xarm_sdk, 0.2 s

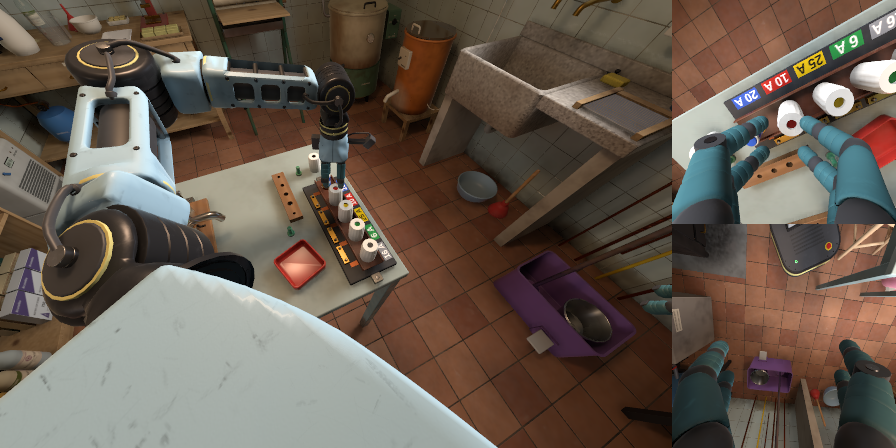R 388 -321 255, 0 0 -100, 38 93 0, 112, tips 19 -66 131, 19 66 131, -19 66 131, -19 -66 131. L 455 288 118, 0 0 -100, -85 -53 0, 31, tips 19 24 131, 19 -24 131, -19 -24 131, -19 24 131. Base. Head 35 57. Camera 110 40 547, 44 31 -84, 57 -82 0
right.set_servo_cartesian([387.5, -321.3, 254.7, -179.9, 0.0, 157.9])
right.set_gripper_position(850)
right.move_thumb(18.6, -65.9, 131.2)
right.move_index(18.6, 65.7, 131.2)
right.move_middle(-18.6, 65.7, 131.2)
right.move_ring(-18.6, -65.7, 131.2)
left.set_servo_cartesian([455.0, 287.8, 118.3, 179.9, 0.2, -58.0])
left.set_gripper_position(239)
left.move_thumb(19.0, 23.8, 131.1)
left.move_index(18.6, -23.8, 131.0)
left.move_middle(-18.6, -23.9, 131.0)
left.move_ring(-18.6, 23.6, 131.0)
base.move(0.0, 0.0, 0.0)
head.move(35.0, 57.0)

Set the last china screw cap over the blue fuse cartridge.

right.set_servo_cartesian([387.8, -321.3, 254.7, -179.9, 0.0, 157.9])
left.set_servo_cartesian([467.0, 307.7, 145.1, 179.9, 0.3, -29.7])
left.set_gripper_position(240)
left.move_thumb(19.0, 23.7, 131.1)
left.move_index(18.6, -23.9, 131.0)
left.move_middle(-18.6, -23.6, 131.2)
left.move_ring(-18.6, 23.4, 131.0)
base.move(0.1, -0.1, 0.0)
